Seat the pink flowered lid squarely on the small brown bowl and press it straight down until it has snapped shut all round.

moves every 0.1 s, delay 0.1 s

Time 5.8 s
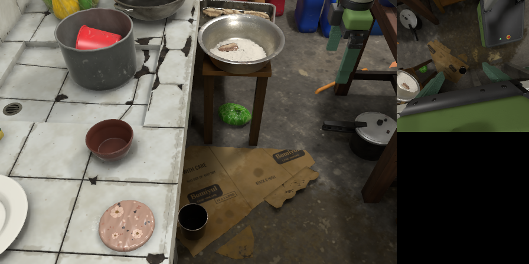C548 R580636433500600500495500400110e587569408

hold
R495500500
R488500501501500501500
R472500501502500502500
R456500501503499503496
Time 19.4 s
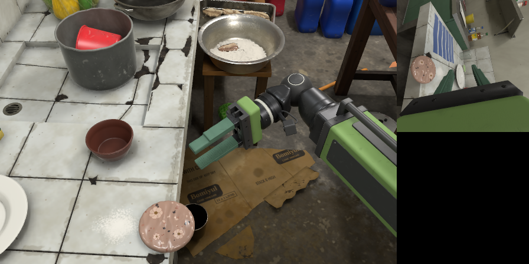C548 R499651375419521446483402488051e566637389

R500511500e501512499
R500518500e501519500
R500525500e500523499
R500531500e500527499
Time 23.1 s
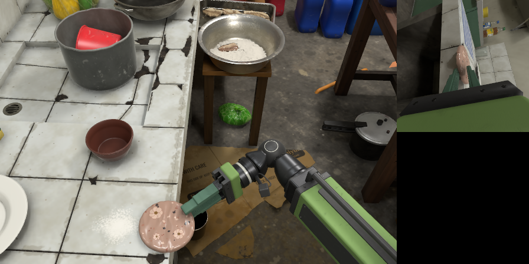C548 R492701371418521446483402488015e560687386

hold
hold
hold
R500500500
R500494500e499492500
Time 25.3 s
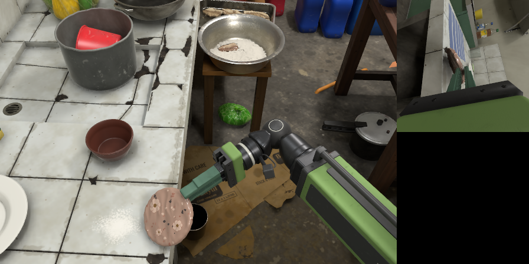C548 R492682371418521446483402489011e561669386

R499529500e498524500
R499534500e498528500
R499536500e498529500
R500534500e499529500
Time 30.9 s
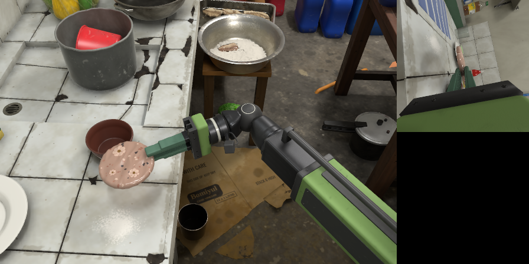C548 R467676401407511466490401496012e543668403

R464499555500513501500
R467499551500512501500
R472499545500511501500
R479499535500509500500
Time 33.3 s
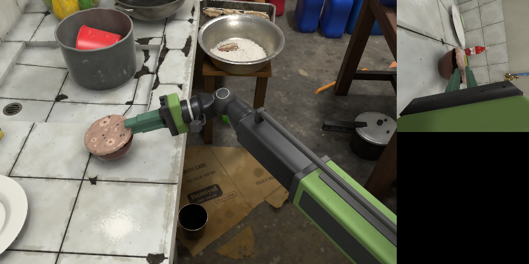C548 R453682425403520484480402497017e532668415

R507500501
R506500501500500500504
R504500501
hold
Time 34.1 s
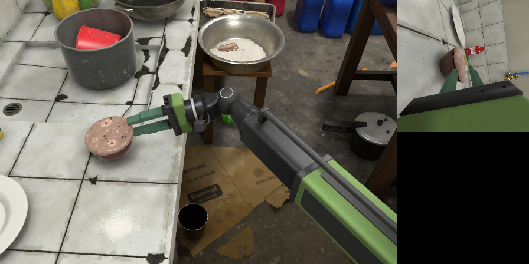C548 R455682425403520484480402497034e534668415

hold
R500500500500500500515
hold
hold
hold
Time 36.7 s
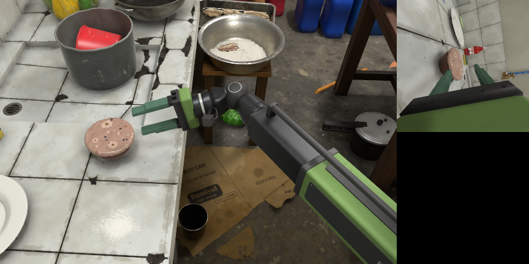C548 R460676426403520484480402497065e538661416

R500465500e500471500
R499466500e500471500
R499468500e500471500
R500469500e500471500
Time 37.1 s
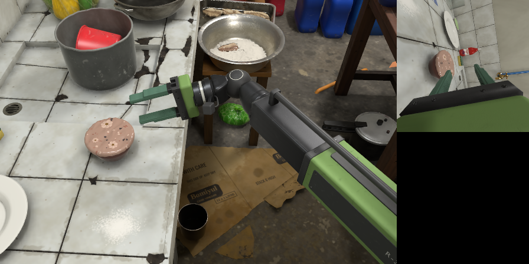C548 R460664426403519484481402497065e538651416

R500469500e500471500
R500469500e500471500
R500470500e500471500
R500469500e500471500
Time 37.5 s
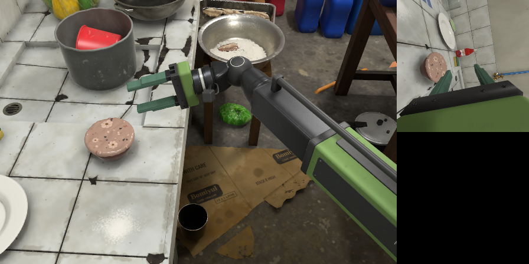C548 R460655426403519484481402497065e538641416

R500469500e500471500
R500468500e500471500
R500469500e500471500
R500469500e500471500
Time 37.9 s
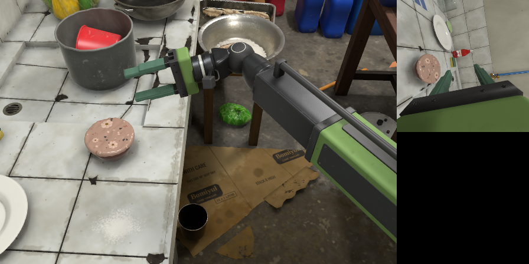C548 R460645426403519484481402497065e538631416

R500471500e500471500
R500474500e499471500
R499481500e499477500
R499488500e499486500
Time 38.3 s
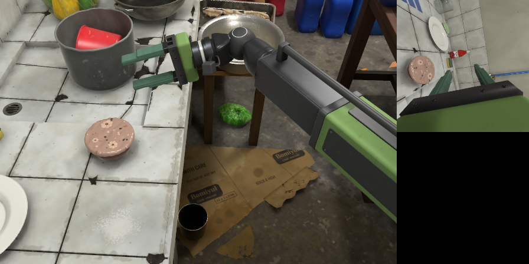C548 R460635426403520484480402497065e538621416

hold
R500499500
hold
hold
R496507498502499497497
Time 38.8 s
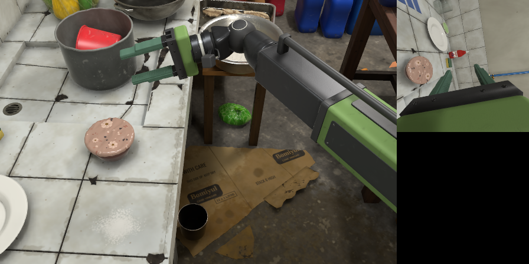C548 R460633426403521484480402497065e538620416

R491516495505497494491
R485527491508496489500
R481536490511494486494
R481541489513494484500
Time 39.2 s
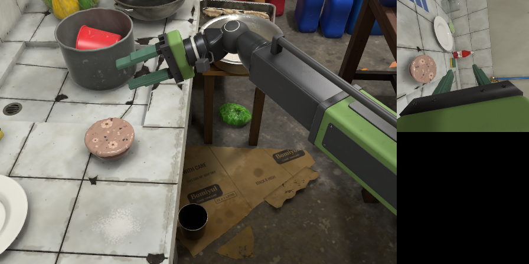C548 R456641424407531482470405488050e533620415

R481542490514493483494
R483542491514493483500
R484541492514493483494
R486540494514493483500
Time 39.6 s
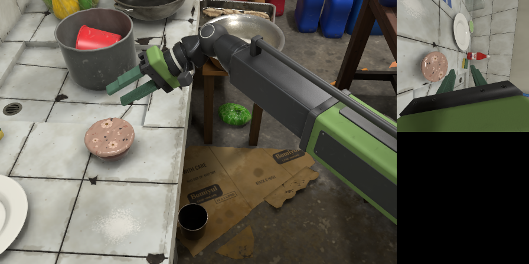C548 R450654420416552482455416470038e521620413

R488538495515493483494
R490536497515493483500
R490533498515493483494
R491531500515493483500
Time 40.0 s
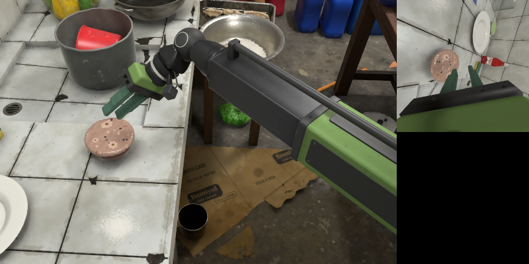C548 R446666419429569486443432453026e510620410

R491528501515492483494
R492526502516492484500
R492523504516493484494
R493521505516493484500
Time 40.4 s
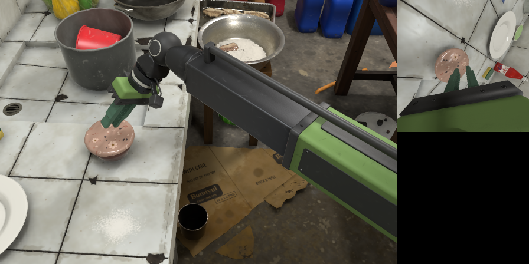C548 R443675419444583494438453437014e498620406

R493518506516493484495
R492515507516493485500
R492513508517493485493
R492510508517493486500
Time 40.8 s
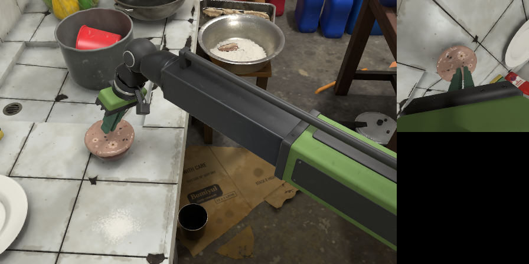C548 R440681422460591506437478425000e486620402

R493507508516494487500
R494504506512495490500
R496501504508497493500
R497500502505498496500
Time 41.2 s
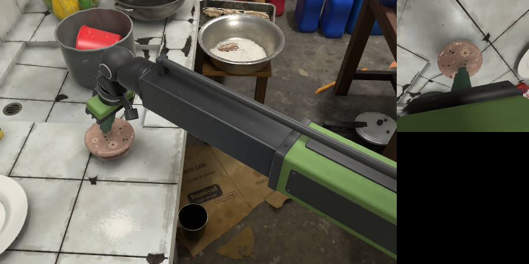C548 R438683424471594518441497419000e478620397

hold
hold
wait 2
R500501500
hold
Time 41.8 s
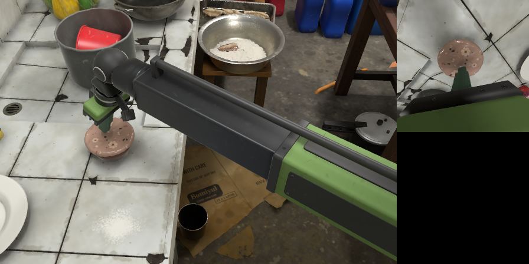C548 R438682424472594520442500419000e477620396

R500502500
R500503500
R500504500
R500504500
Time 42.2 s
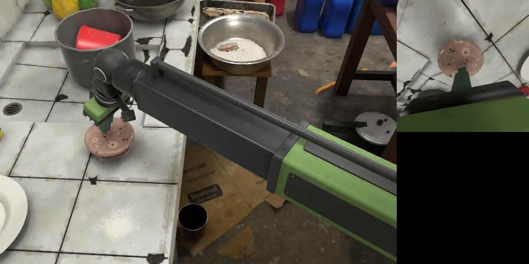C548 R438683424472594520442500419000e477621396

R500505500
R500505500
R500506500
R500506500
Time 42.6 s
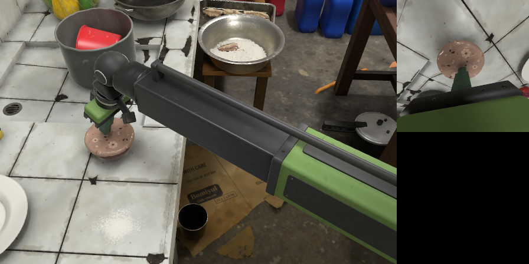C548 R438685424472594520442500419000e477622396

R500506500
R500507500
R499501501e500500500
hold
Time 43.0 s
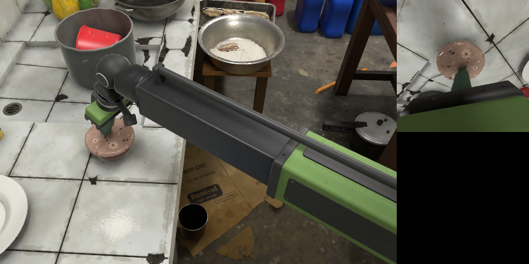C548 R438686424471593521442500419000e477624396

R499501501
hold
R499501501500500500500
hold
R499498501
R499491501e500490500
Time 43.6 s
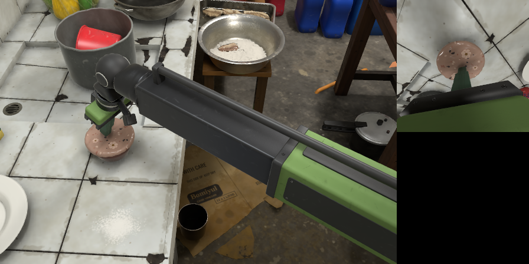C548 R438686424472594521442500419000e477623396

R499481500e500482499
R500471500e502474498
R500466499e503471498
R500468500e502471499
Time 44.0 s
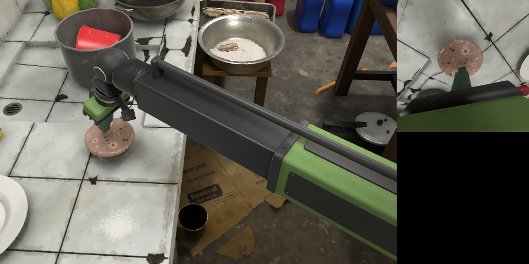C548 R438680424471594521442500419000e477616396

R500472500e499472501
R500481500e498480502
hold
hold
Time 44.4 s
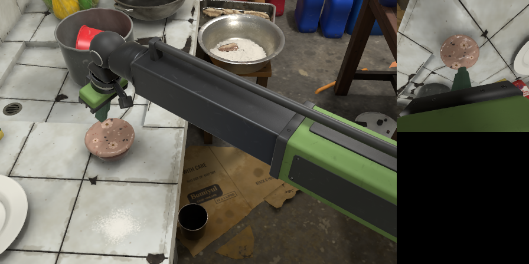C548 R438671424472594521442500419000e477608396

hold
R506500496500500500518
R512500491500500500540
R519500486500500500537
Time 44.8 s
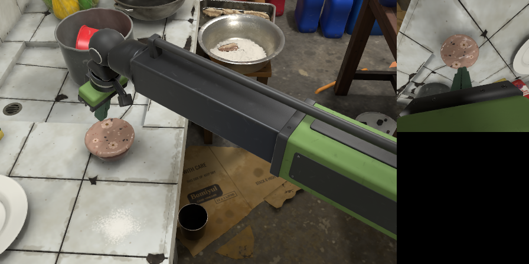C548 R438671424472594521442500419015e478608395

R522500483500500500540
R524500482500500500534
R525500481500500500540
R526500481500500500532
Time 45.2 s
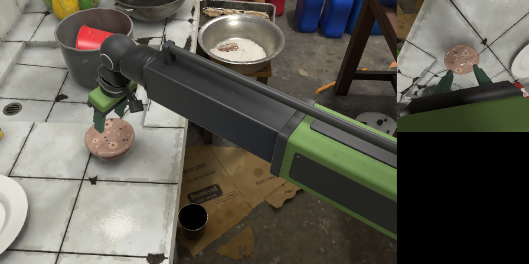C548 R446671418471594521442500419072e487608389

R525500482500500500531
R521501485
R516501488
R510501493
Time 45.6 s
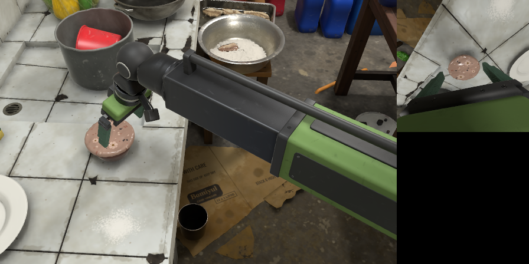C548 R454671412471593521442500419110e494608383

hold
hold
hold
hold
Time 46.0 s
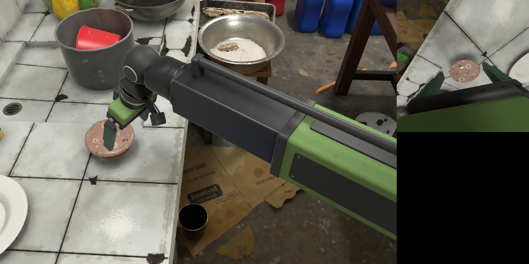C548 R456671411471593521442500419110e495608382

hold
hold
hold
hold
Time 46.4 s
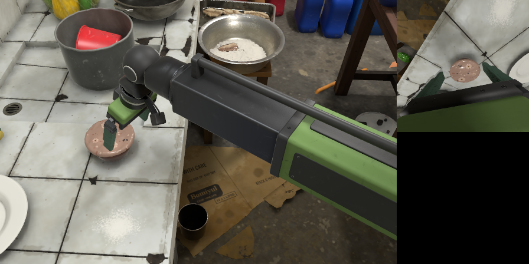C548 R456671411471593521442500419110e495608383

hold
hold
hold
hold
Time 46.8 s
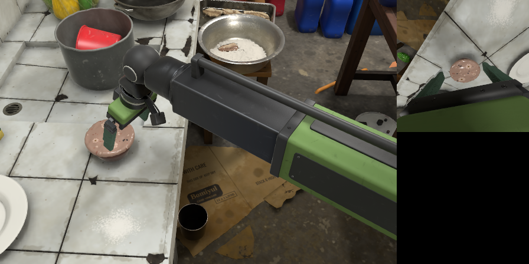C548 R456671411471593521442500419110e495608383

done
